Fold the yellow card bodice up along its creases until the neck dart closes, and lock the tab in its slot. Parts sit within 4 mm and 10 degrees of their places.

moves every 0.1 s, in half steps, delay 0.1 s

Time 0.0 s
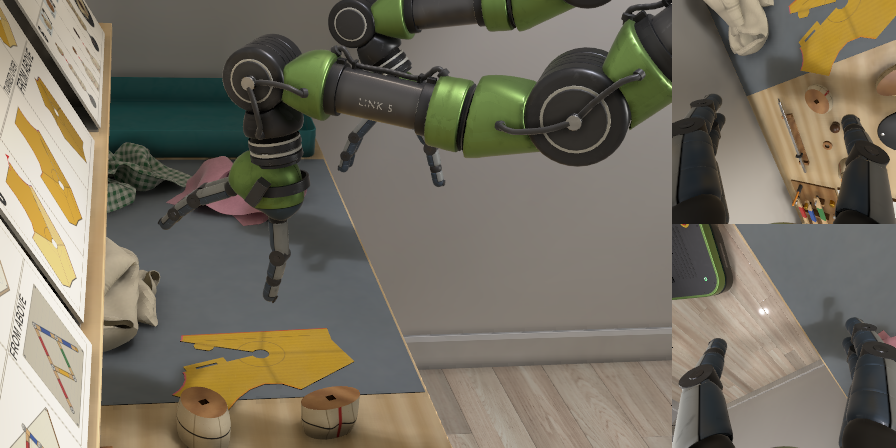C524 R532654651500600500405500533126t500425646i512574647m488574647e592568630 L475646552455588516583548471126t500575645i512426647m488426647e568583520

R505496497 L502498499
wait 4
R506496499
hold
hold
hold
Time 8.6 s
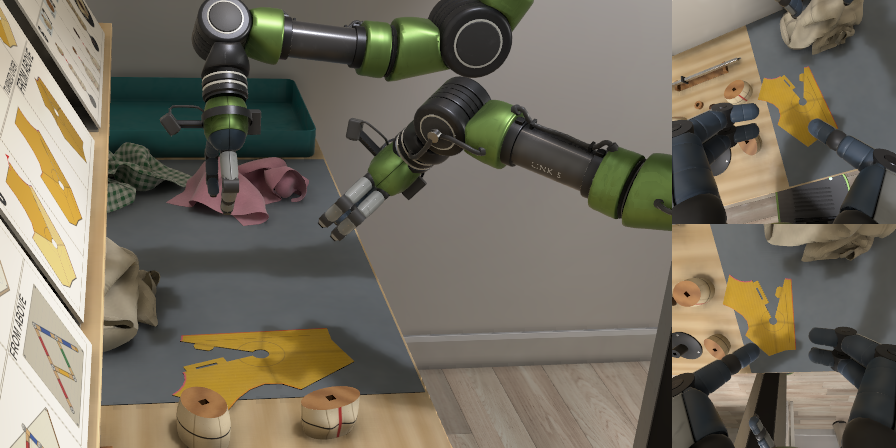C524 R472651601501600497481504598048t500467629i512532630m488532630e553596634 L508650584433574496519523596048t500533629i512468631m488468631e614606522

R504528501e498530500 L504528501e500532500
R504544501e498546500 L502544499e500546502
R502554500e498550500 L500556500e500552502
R500560500e498550500 L500562500e500552502
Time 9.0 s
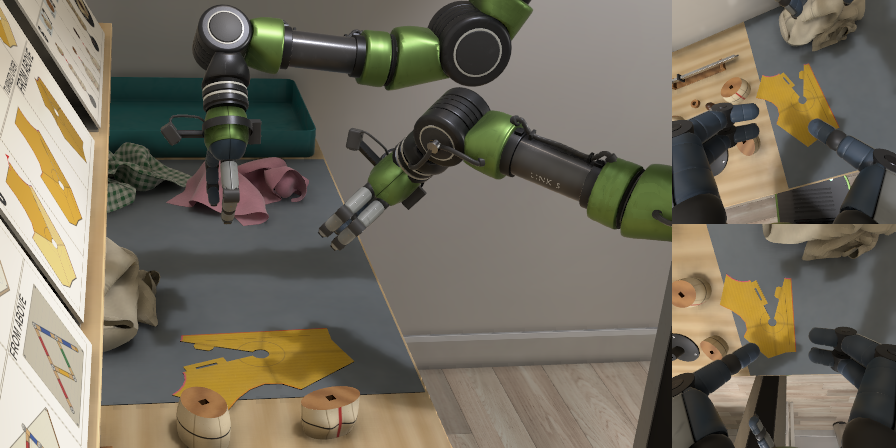C524 R472657601501600497481503598048t500467629i512532630m488532630e553603634 L508656584433574496519523595048t500533629i512468631m488468631e614613522

R500558500e498550500 L502558500e500552502
R502552500e498550500 L502552500e500552500
R502550499e498550500 L504550501e500552500
R504550499e498550500 L502550500e500552502
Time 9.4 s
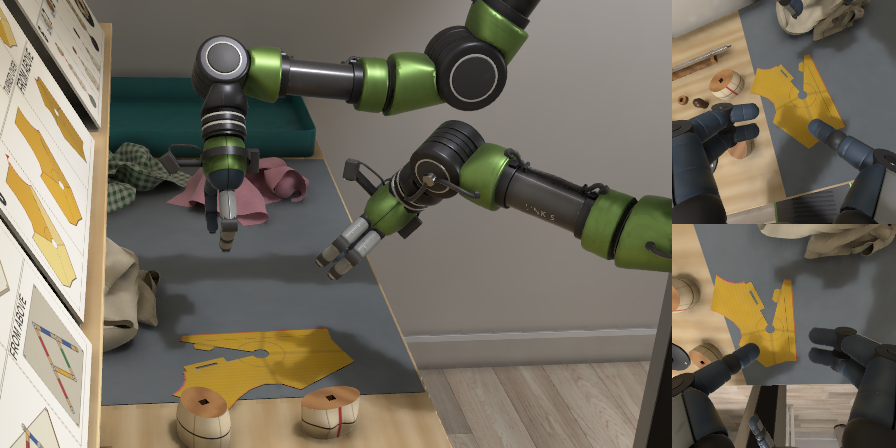C524 R472666601501600497481504598048t500467629i512532630m488532630e553609634 L508665584433574496519523595048t500533629i512468631m488468631e614619522

R502550499e498550500 L502550500e500552502
R502550500e498550500 L502550500e500552502
R502548500e498550500 L502550500e500552502
R502546500e498550500 L502548500e500552502
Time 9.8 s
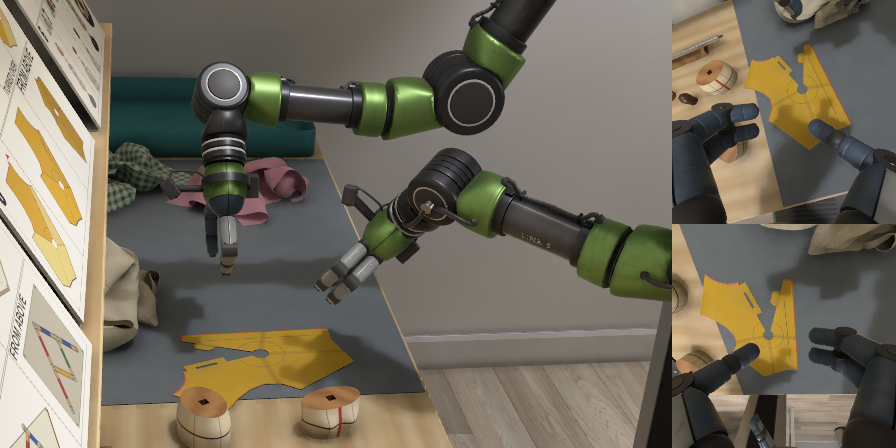C524 R472676601501600497481504598048t500467629i512532630m488532630e553621634 L508675584433574496519523596048t500533629i512468631m488468631e614631522

R502548500e498550500 L502548499e500552502
R502550500e498550500 L502548499e500552502
R502550500e498550500 L502550500e500552502
R502546500e498550500 L502546500e498552501
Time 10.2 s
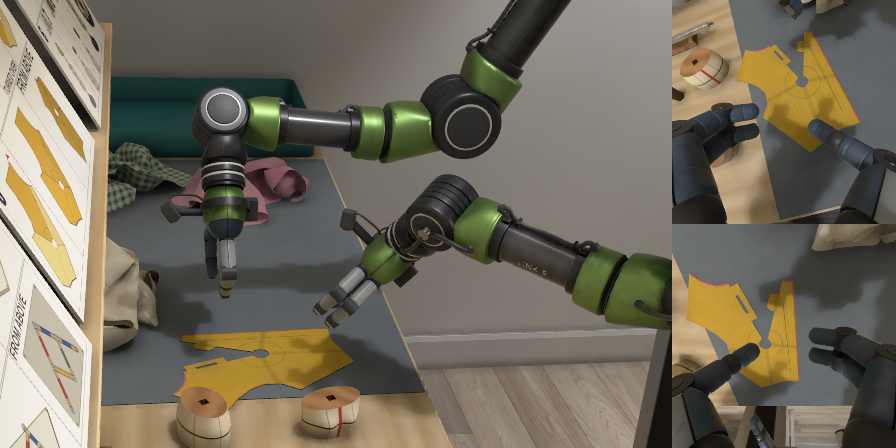C524 R472685601501600497481504598048t500467629i512532630m488532630e553630634 L508684584433574496519523595048t500533629i512468631m488468631e614640522

R502536500e498550500 L502538500e498552501
R502524500e498536500 L502524500e498538501
hold
hold
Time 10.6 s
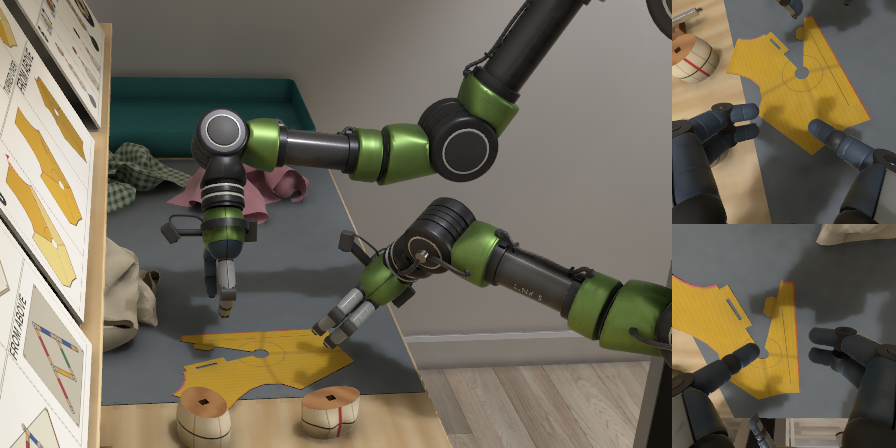C524 R472691601501600497481504598048t500467629i512532630m488532630e553636634 L508690584433574496519523596048t500533629i512468631m488468631e614646522

hold
R499526498 L500526500t500497500i500503500m500503500
R497552497 L500548500500498500500t500495500i500510500m500510500
R497562497 L500558500t500495500
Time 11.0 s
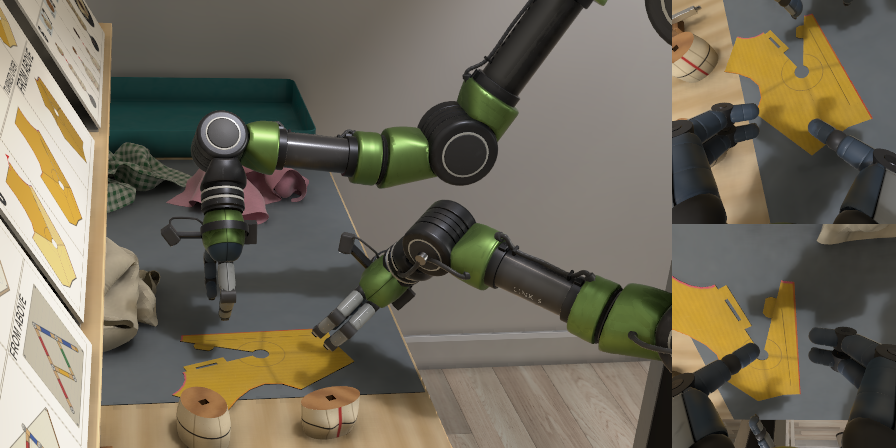C524 R472692601501600497481504598048t500467629i512532630m488532630e553636634 L508691584433574496519523596047t500533629i512468631m488468631e614647522

R498552500 L500548500500498500500t500495500i500505500m500505500
R500536500500498502500 L500536500t500495500i500503500m500503500
R500526500 L502526500t500499500
R500518500 L502518500t500495498i500505498m500505498
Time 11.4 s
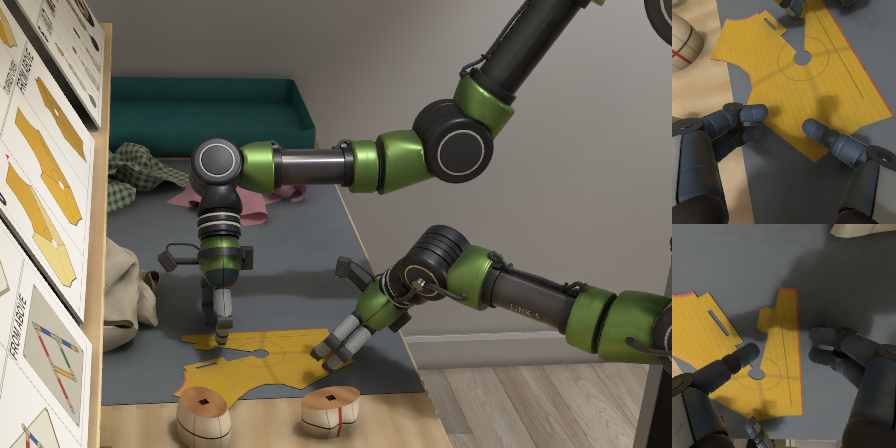C524 R471702600501600497480504598048t500467629i512532630m488532630e552635634 L508700584433574495518523596033t500526629i512477631m488477631e614647523

R500514500 L502512500t500498500i500501500m500501500
Lt500495499i500503499m500503499
Lt500500502i500499501m500499501
hold
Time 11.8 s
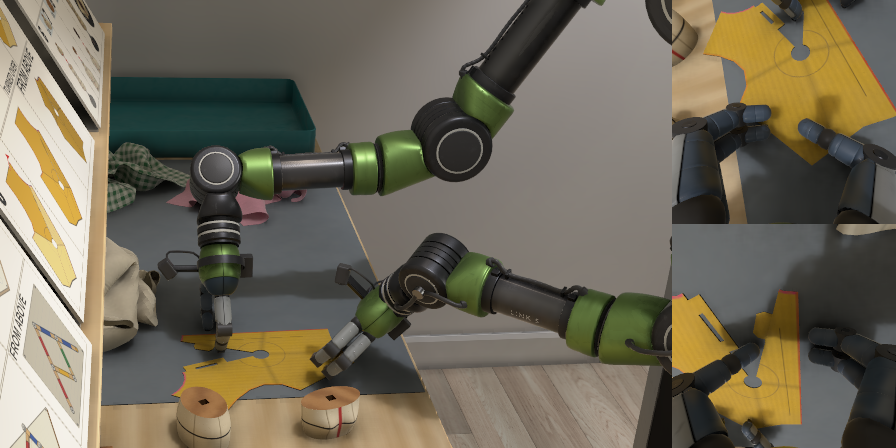C524 R471704600500600497480503598047t500467629i512531630m488531630e551635634 L508702584433574495518523596024t500521628i512480630m488480630e613647523

Ri500501501m500501501 Lt500503502
Lt500503502i500499500m500499500
R502500499i500501502m500501502 L500502498t500504503
R503482497 L501482496
R505466497 L501466494
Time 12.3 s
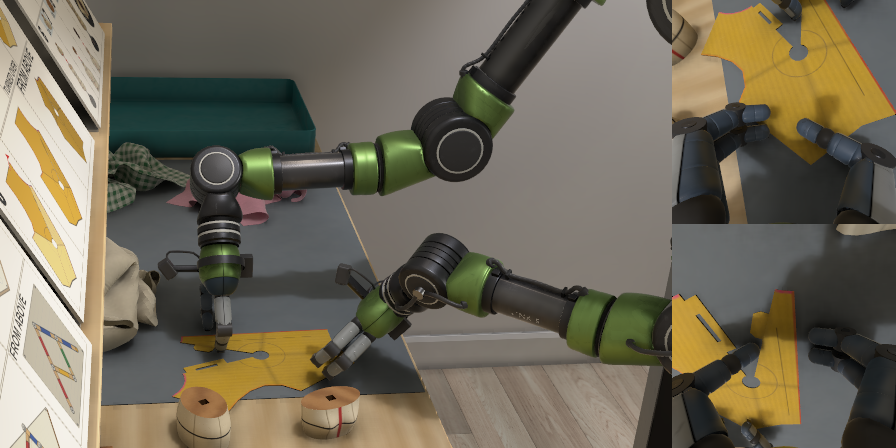C524 R471704600500600497480503598048t500467629i512532630m488532630e551635634 L508702584433574495518522596026t500522629i512478631m488478631e613647523

R503474497 L501476496
R505498497i500500499m500500499 L505500497t500500499
R505518497 L505518497t500499498
R502522499 L502522499
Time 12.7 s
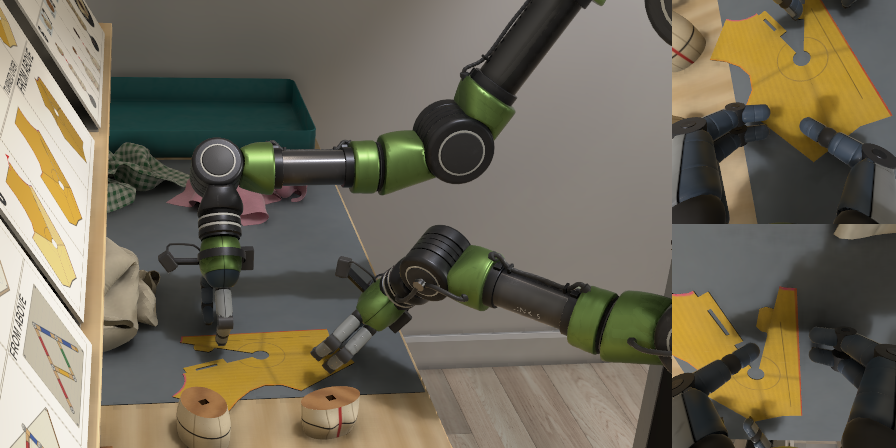C524 R471702600500600497480504598048t500467629i512532631m488532631e552636634 L508700583433574495518523596029t500524631i512478631m488478631e614647523

R500516498 L500518500
R500512500 L500512500
hold
R502504500 L502506499
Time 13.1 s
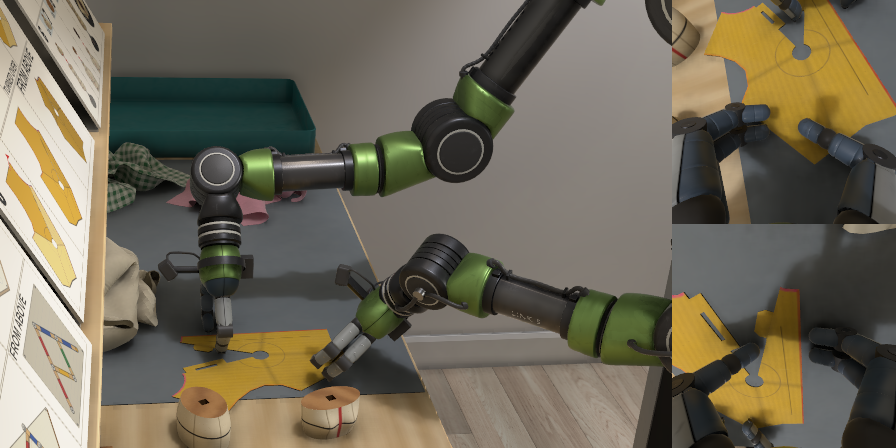C524 R471704599500600497480503598048t500467629i512532630m488532630e551635634 L508702584433574495518522596027t500523628i512478631m488478631e614647523

Ri500500501m500500501 Lt500501501
Lt500501502
hold
Rt500504500i500496501m500496501
Rt500505501i500495501m500495501 Lt500502502
Rt500505500
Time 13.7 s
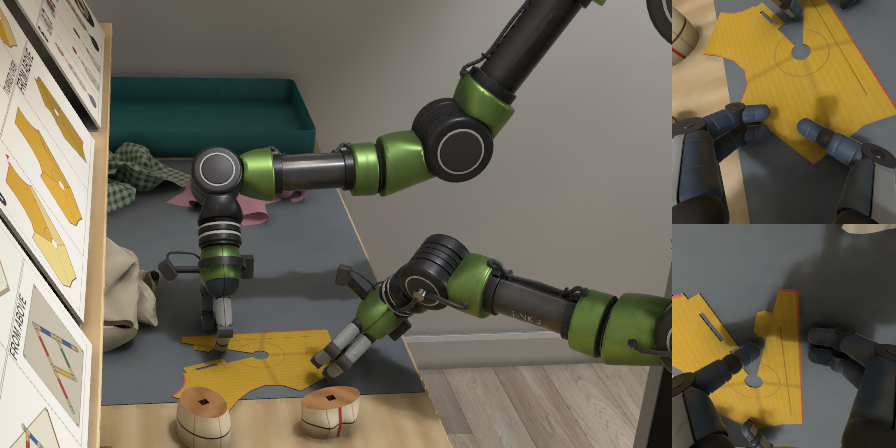C524 R471704599500600497480503598042t500470629i512529630m488529630e551635634 L508702584433574495518522596026t500522629i512478631m488478631e614647523

Rt500505500i500495500m500495500 Lt500503502
Rt500505500i500495500m500495500
Rt500505500i500495500m500495500
Rt500505500i500495500m500495500 L502506499t500503502
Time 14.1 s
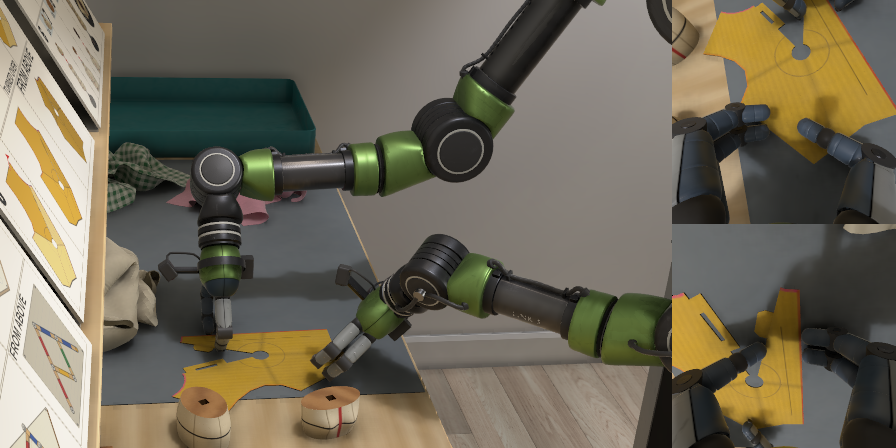C524 R471704599500600496480504598032t500475629i512524630m488524630e551635634 L508702584433574495518522596027t500522629i512478631m488478631e614647523

Rt500505500i500495500m500495500
Rt500505500i500495500m500501500 Lt500504503
Rt500502499i500499499m500499499
Rt500504498i500498499m500498499
Ri500497498
Rm500497499
R504500501501500504500 Lt500505502
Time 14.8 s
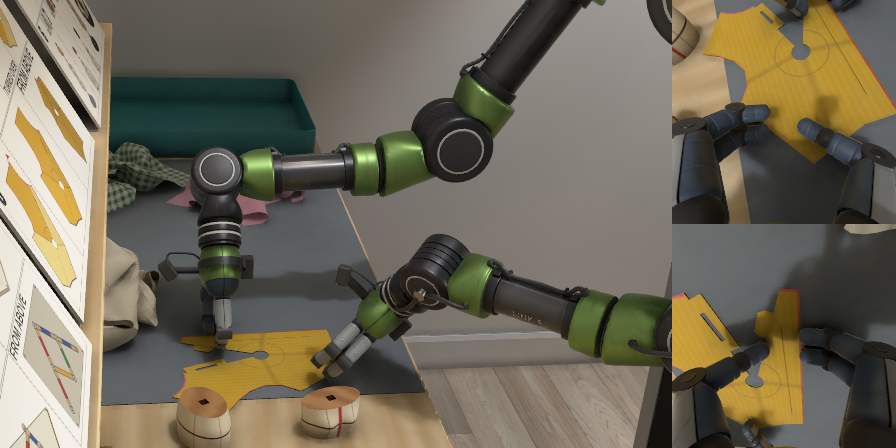C524 R471704599500600496480504598028t500477629i512522631m488523630e551635634 L508702584433574495518522596027t500522629i512478631m488478631e614647523

R504494501500500510500
R506490501500500518500
R506484501500500527500
R508482502500500533500t500503499i500497499m500498500
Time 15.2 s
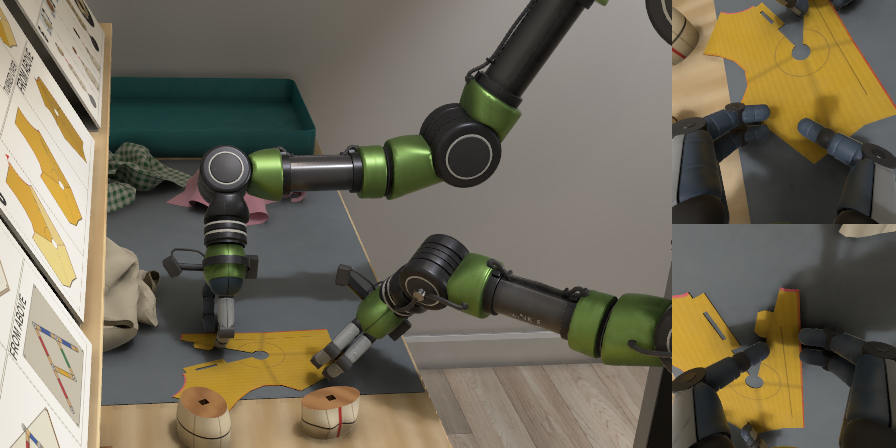C524 R471703599493600496480502598028t500477629i512522631m488523630e554637634 L508702584433574495518522596027t500522629i512478631m488478631e614647523

R510480500499500537500 Lt500505503
R512478501500500541500t500504498m500497499 Lt500506503
R512478501500500543500m500497499
R515478499501500546500
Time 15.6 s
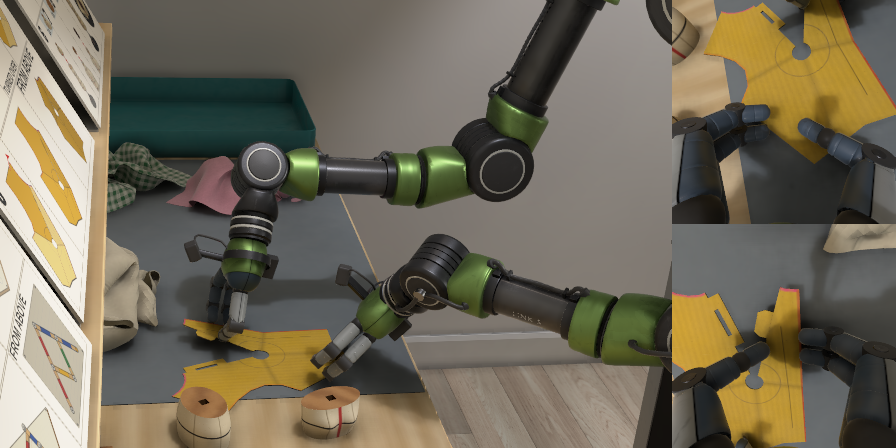C524 R472699599468595496480497598028t500477629i512522631m488523631e571644636 L508702584433574495518522596027t500523629i512478631m488478631e614647523

R516478500501498546500
R518480500499498545500
R518482500500500543500
R516484500499500537500
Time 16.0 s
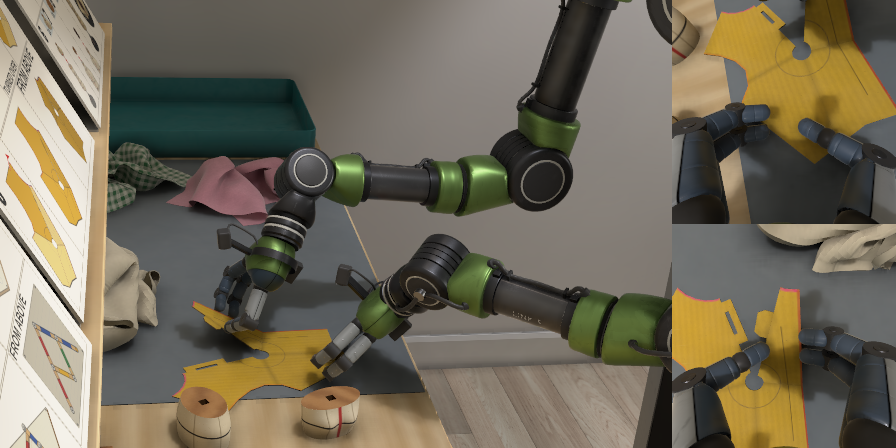C524 R473696599446584497481492598028t500477629i512522631m488523631e582647638 L508702584433574495518522596027t500523629i512478631m488478631e614647523

R515488499501500531500t500503498m500498499
R510492500499500520500t500501500i500499500m500499500 Lt500506503
Rt500499500i500501500m500501500
Rt500498500i500503500m500502500
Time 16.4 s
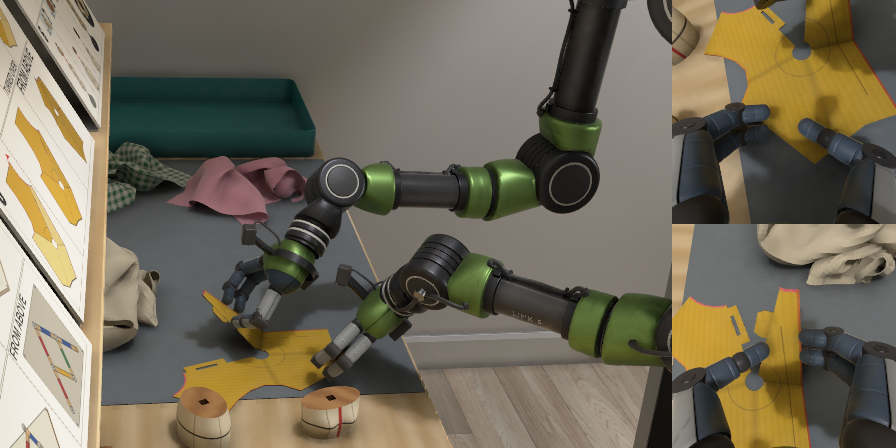C524 R475694599433574497483489598028t500477629i512522631m488523631e592648641 L508702584433574495518522596027t500523629i512478631m488478631e614647523

Rt500496500i500504500m500504500
Rt500491500i500509500m500509500
Rt500492500
hold
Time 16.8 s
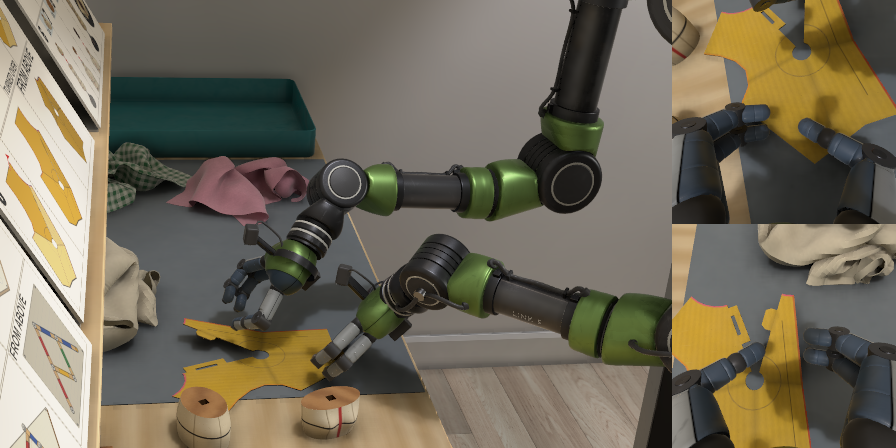C524 R475694599433574497483489598044t500469630i512530631m488530631e593648641 L508702584433574495518522596027t500523629i512478631m488478631e614647523

hold
hold
R500500500500498498500
R490498498499498485500 Lt500507503
R478494497497498470500
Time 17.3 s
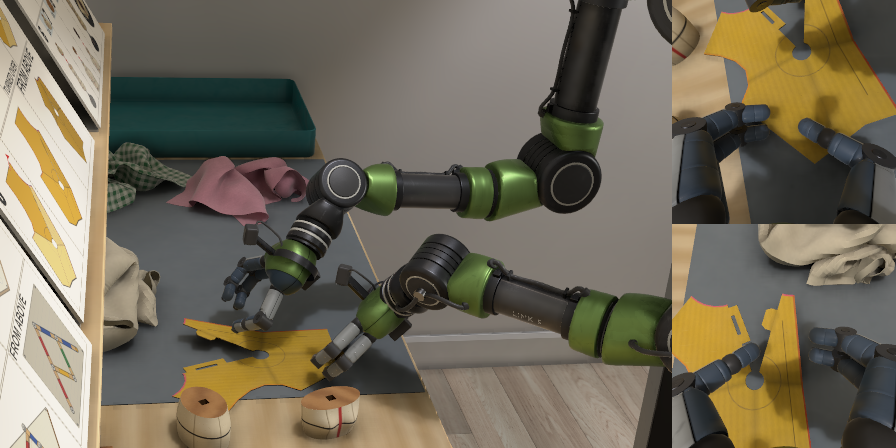C524 R475694599433574496482489598048t500467630i512532631m488532631e593648641 L508702584433574495518522596027t500523629i512478631m488478631e614647523

R468494496495498460500
R466496498494498455500
R467498498494498455500
R467498498494498455500
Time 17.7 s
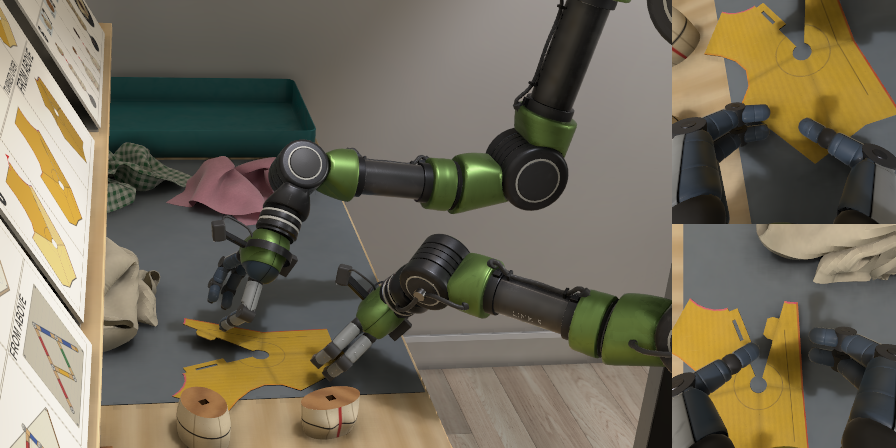C524 R470694598452587493480496598048t500467630i512532631m488532631e580646638 L508702583433574495518522596028t500523629i512478631m488478631e614647523

R467500498494498455500 Lt500506503
R466504496495498453500
R466506496495498453500
R468508496494498455500
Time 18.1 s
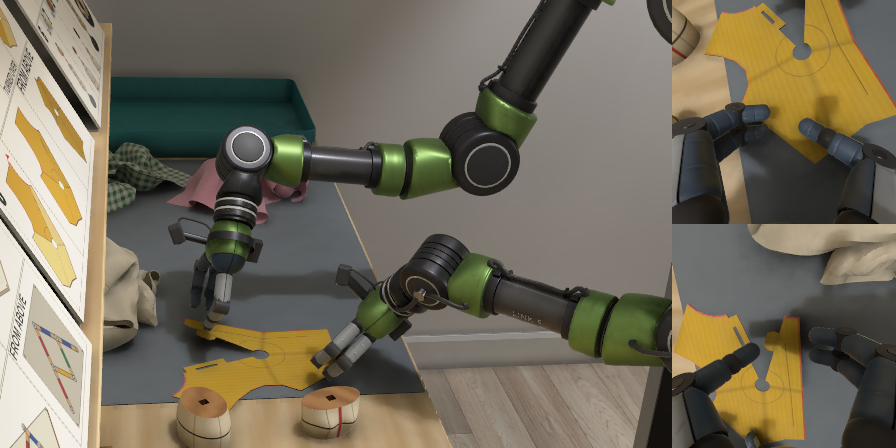C524 R464695598481598489479507597048t500467630i512532631m488532631e556638635 L508702583433574495518522596028t500523629i512478631m488478631e614647523

R472508497495498460500
R476506498496498466500
hold
R494500501
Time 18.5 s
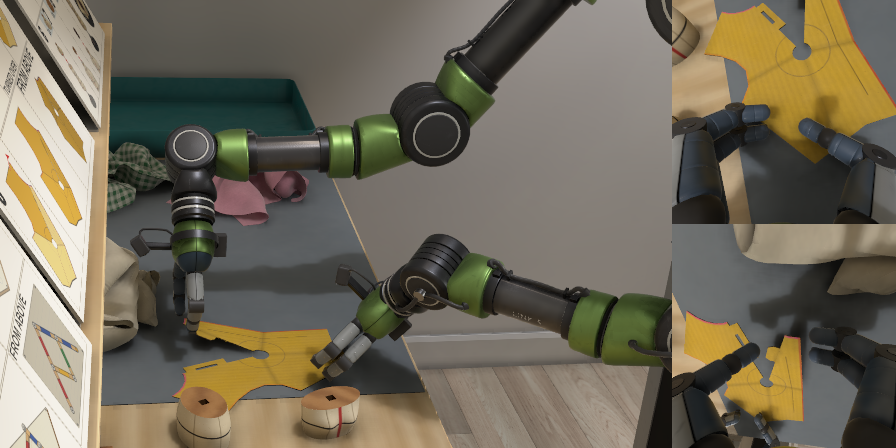C524 R460696597501599487480513597048t500467630i512532631m488532631e543630634 L508702583433574495518522596028t500523629i512478631m488478631e614647523

R502500500500500498500
hold
hold
R500514498
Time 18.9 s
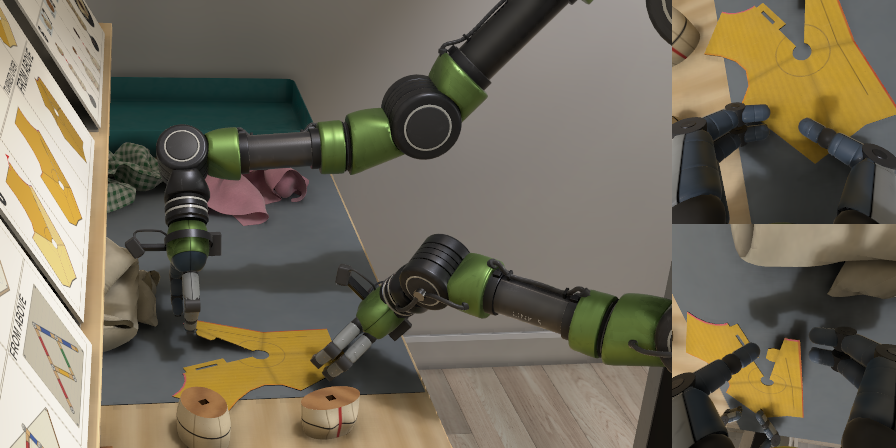C524 R460696597503599487480514597048t500467630i512532631m488532631e539627634 L508702583433574495518522596028t500523629i512478631m488478631e614647523

R501530496
R503536486
R506530477
R507514473
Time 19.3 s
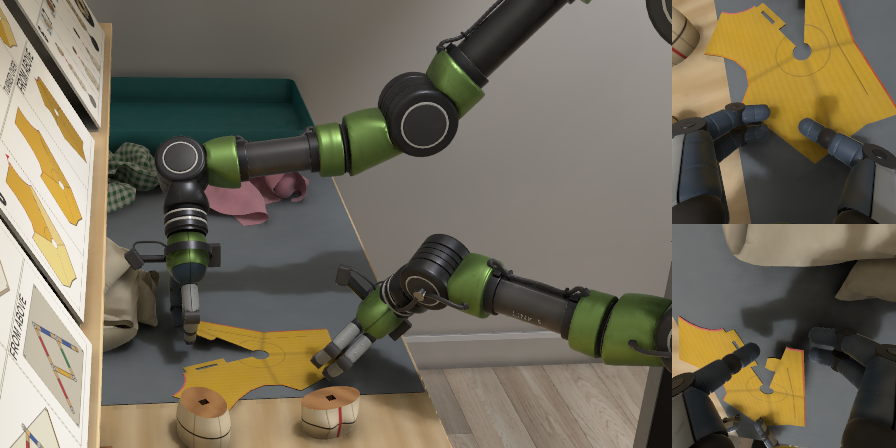C524 R460701596503599487480514597048t500467630i512532631m488532631e538626633 L508702583433574495518522596028t500523629i512478631m488478631e614647523

R506500477
R506484485
R510472492
R517456498
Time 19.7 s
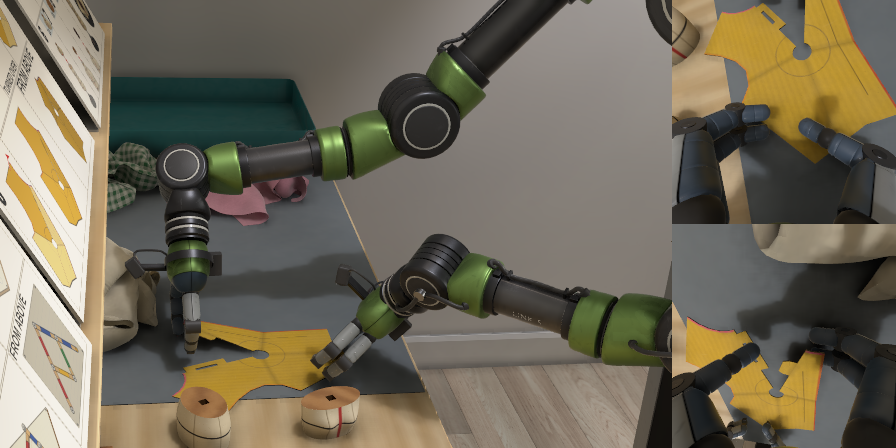C524 R461701592503599487480513597048t500467630i512532631m488532631e538626631 L508702583433574496518522596028t500523629i512478631m488478631e614647523

R527444500
R535436500
R543438500
R551444500
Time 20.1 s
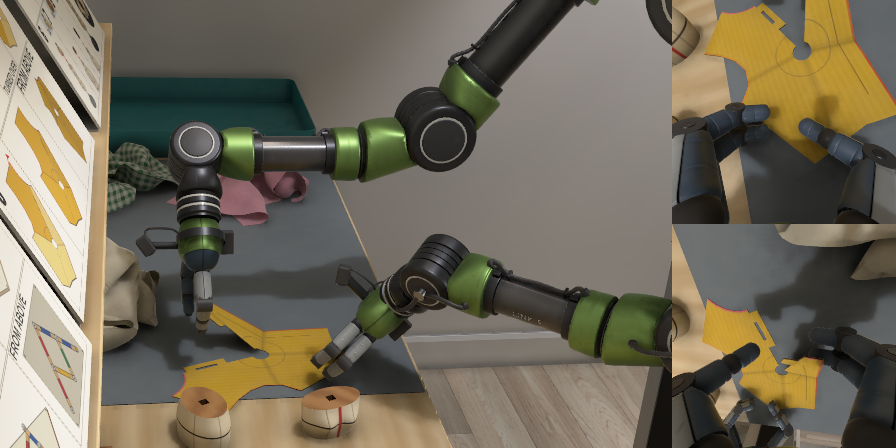C524 R467690592502599487480513597048t500467630i512532631m488532631e547632632 L508702583433574496518522596028t500523629i512478631m488478631e614647523

R557452502
R564462501 Lt500505503
R568470500
R564480499
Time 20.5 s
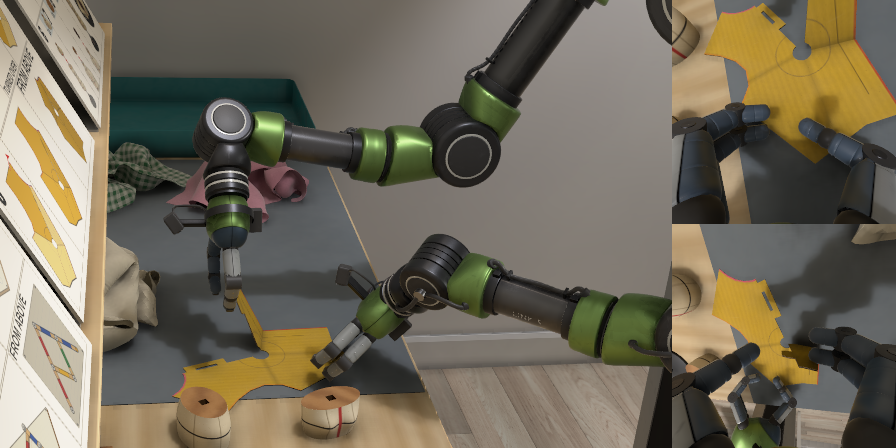C524 R476683592502599487480513597048t500467630i512532631m488532631e554637633 L508702584433574496518522596028t500523630i512478631m488478631e614647523

R558486500
R543494500
R531496501
R516498500
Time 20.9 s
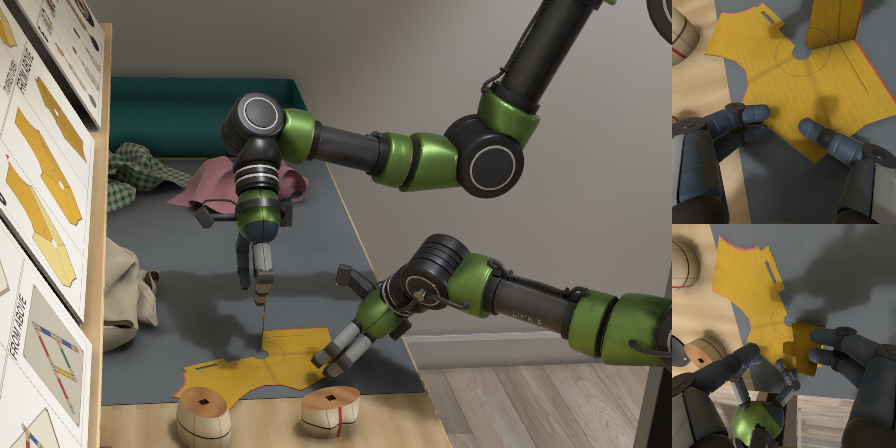C524 R485681591502599487480513597048t500467630i512532631m488532631e563641634 L508702584433574496518522596028t500523630i512478631m488478631e614647523

R506500499498500501500t500501500
R494502501489502510500t500504498i500497499m500497499
R483502502478502521500t500508497i500494498m500494498
R476502505470502530500t500515493i500489496m500489496
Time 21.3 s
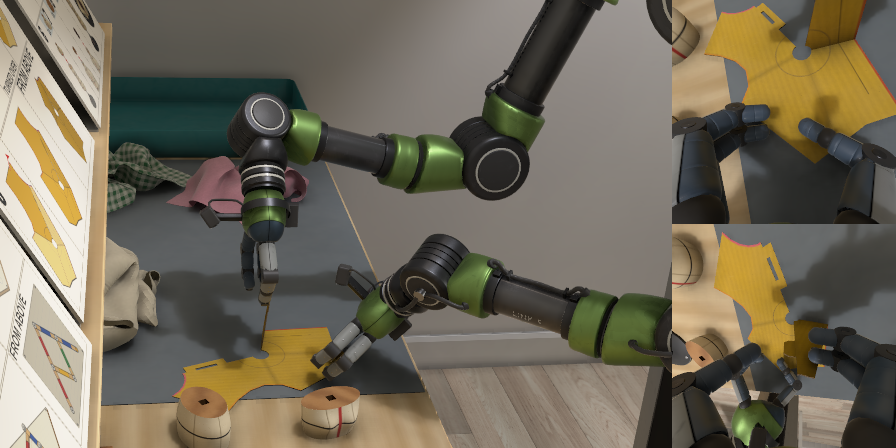C524 R485681591499599483480516597044t500470629i512531630m488531630e565642635 L508702584433574496518522596028t500523630i512478631m488478631e614647523

R476504505467502533500t500501502i500498501m500498501
R476506505467502535500t500500502i500499501m500499501
R478508505467502535500t500496504i500502502m500502502
R480508505467502535500t500498502i500500501m500500501 Lt500506502
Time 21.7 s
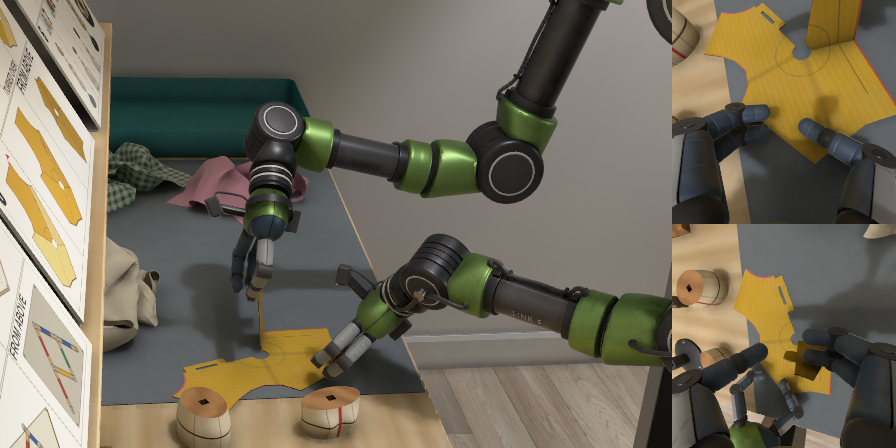C524 R480682592480592465476530592033t500475628i512526630m488526630e572644638 L508702584433574496518522596028t500523630i512478631m488478631e614647523

R482510506467504533500t500500501i500498501m500498501
R485514504469504534500t500503499i500498500m500498500
R486516505469504534500t500503500i500497500m500497500
R488516505469502536500t500504498i500497499m500497499
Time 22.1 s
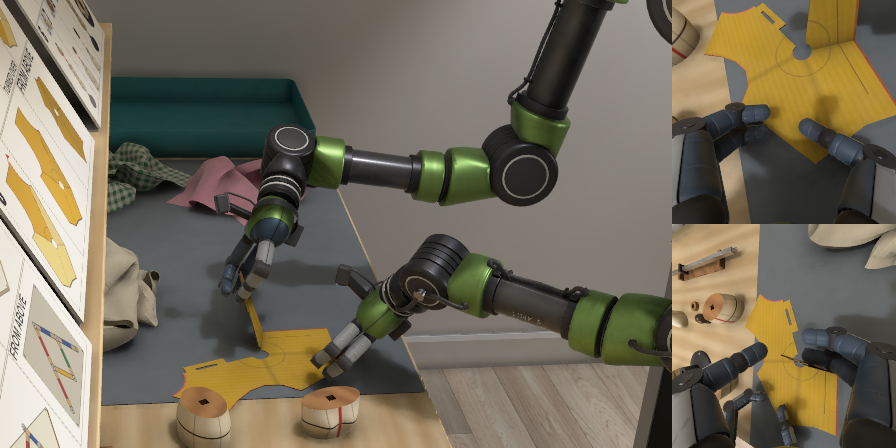C524 R476684592460575447469543585031t500476629i512524631m488524631e579646641 L508702584433574495518522596028t500523629i512478631m488478631e614647523

R490518506467502535500t500509495i500493497m500493497 Lt500505503
R490518506467502535500t500501500i500499500m500499500
R492520506467502533500t500505499i500495499m500495499
R495520505467504533500t500498503i500499502m500499502
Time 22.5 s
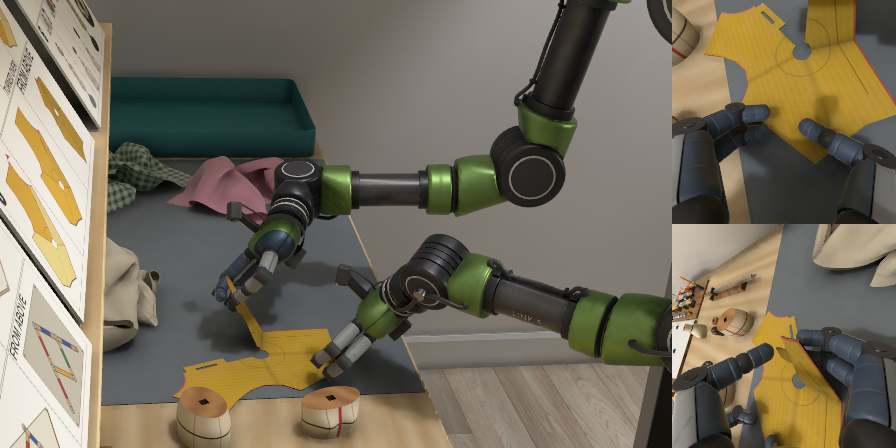C524 R474686593446554435460552576022t500481627i512520629m488520629e581647642 L508702584433574495518522596028t500523629i512478631m488478631e614647523

R497520503470504532500t500504499i500497499m500496499
R497514503480502524500t500498502i500501501m500501501
Ri500501501m500500501
R500500500497500503500i500501501m500501501
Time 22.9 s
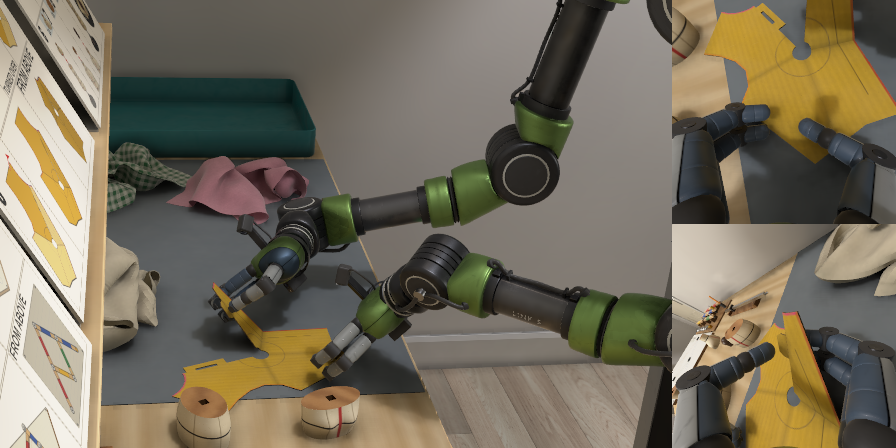C524 R473689593439536430453555569019t500482628i512518630m488518630e580646642 L508702584433574495518522596028t500523629i512478631m488478631e614647523

hold
hold
R499502504t500504500i500496500m500496500
R499504506502502500500t500505500i500495500m500495500
R496506507511512498500t500501500i500499500m500499500
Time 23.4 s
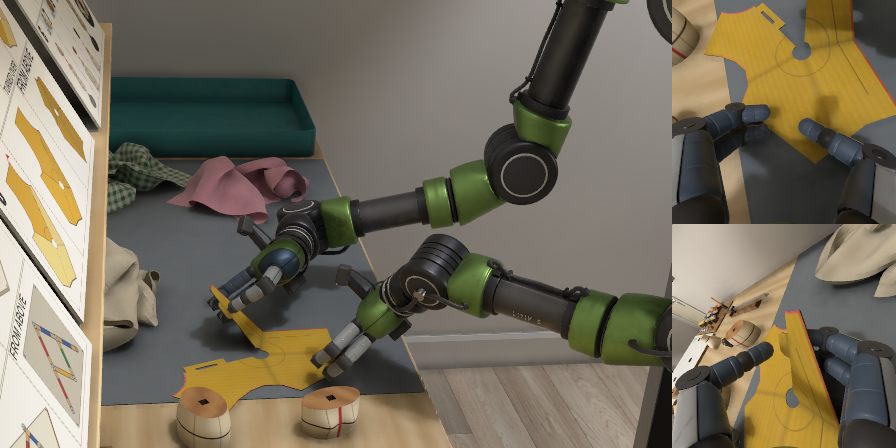C524 R473689593438535430453555569018t500482629i512517630m488517631e579646643 L508702584433574495518522596028t500523629i512478631m488478631e614647523

R497504505520522495500t500505497i500496498m500496498
R500502502527530492500t500501500i500499500m500499500
R500500500529534493500t500506497i500496498m500495498
R500502500529536493500t500509495i500493497m500493497
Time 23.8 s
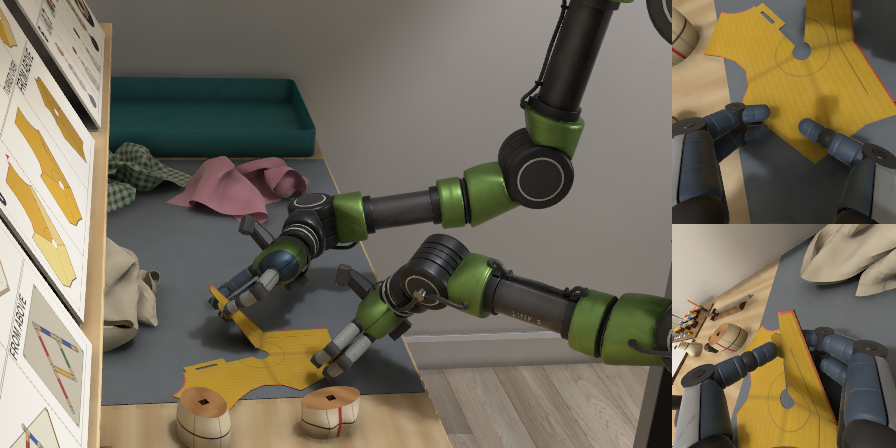C524 R472690594431545443465548580011t500486628i512514630m488514630e585647642 L508702584433574495518522596028t500523629i512478631m488478631e614647523

R498502501529536493500t500506497i500495498m500495498
R498502501529536493500t500503499m500497499
R498502501529534493500t500500502i500499501m500498500
R499502504526532494500t500499502i500500501m500499500
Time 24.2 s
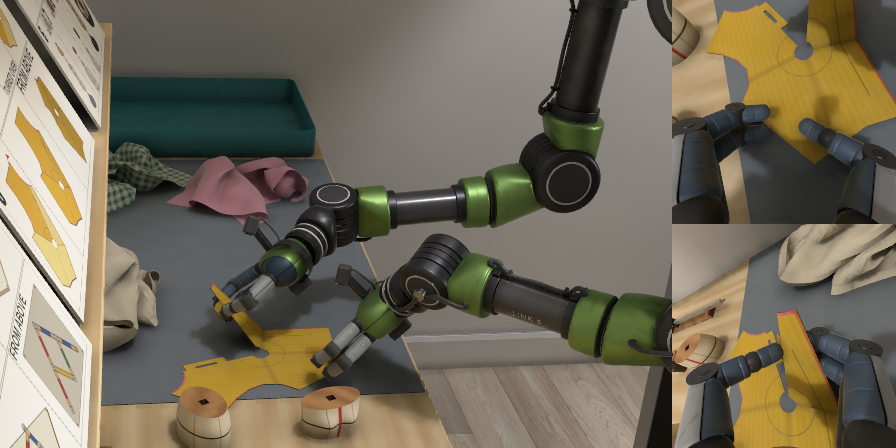C524 R471691595424557467485534593003t500491625i512511628m488511629e594648642 L508702584433574495518522596028t500524630i512478631m488478631e614647523

R499502504524530494500t500498502i500501501m500499500
R499504506522528495500
R499502504519524496500t500499501m500500501 Lt500504503
R499502504513516497500
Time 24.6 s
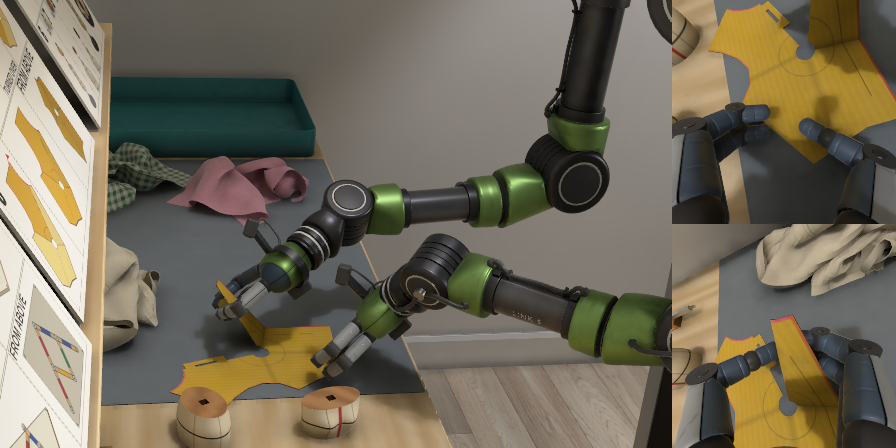C524 R470692597423563491505519598006t500488628i512511630m488512630e597648642 L508702584433574496518522596028t500524630i512478631m488478631e614647523

R501502504
hold
R500500502t500499501i500501501 Lt500504502
R498502500501500496500t500495501i500506501m500505500
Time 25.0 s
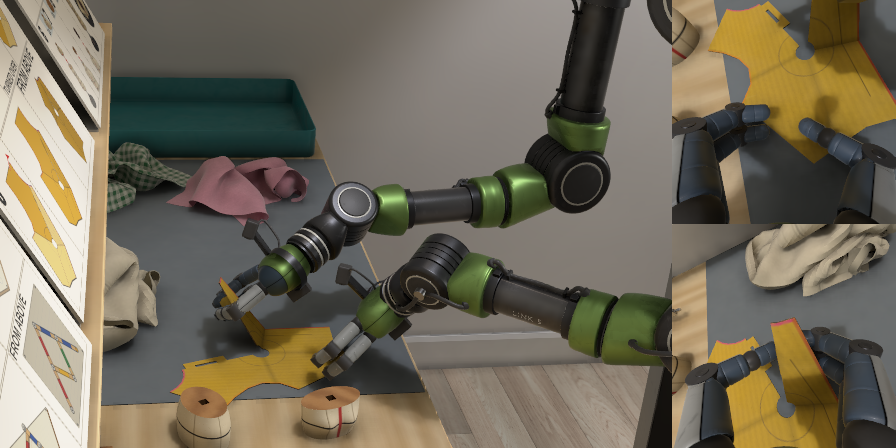C524 R470692597423564496508516598007t500488629i512511630m488512631e597648642 L508702584433574496518522596028t500523630i512478631m488478631e614647523

R496504499500500492500t500486501i500514501m500513500
R494504501499500487500t500481500i500518500m500518500
R491504502499502485500t500484500i500515500m500515500
R491502504501500486500
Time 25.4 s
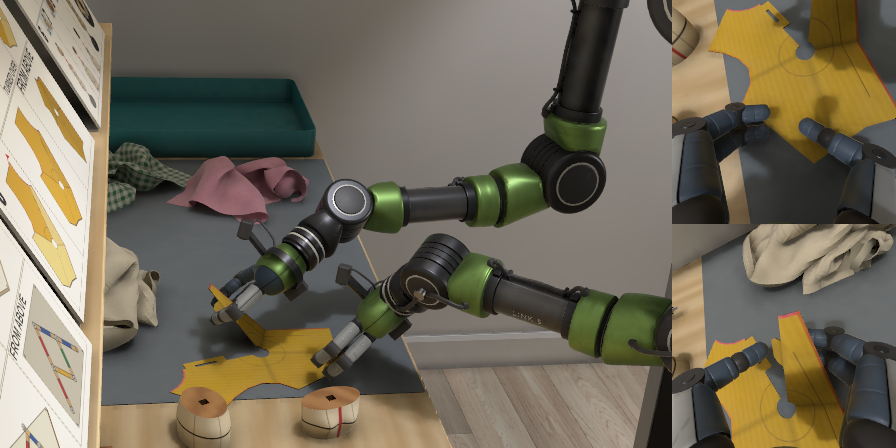C524 R470693597426567496509516598036t500473630i512526631m488526631e595648641 L508702584433574496518522596028t500523630i512478631m488478631e614647523

R491500504500500490500
R490496506500500492500t500499500
R490494506 Lt500504501
R490492506
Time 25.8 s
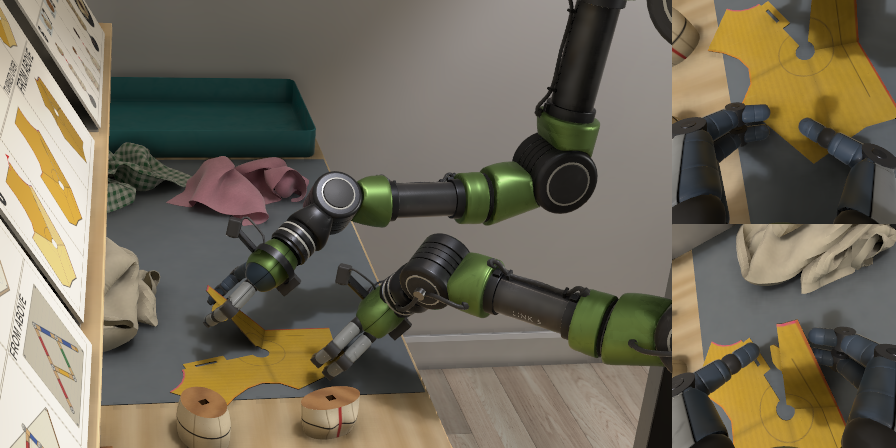C524 R468693598431572496510515598048t500467630i512532631m488531631e591648640 L508702584433574496518522596028t500523630i512478631m488478631e614647523

R493492504 Lt500503501
R495490505
R497488505 Lt500503502
R505482505500500502500
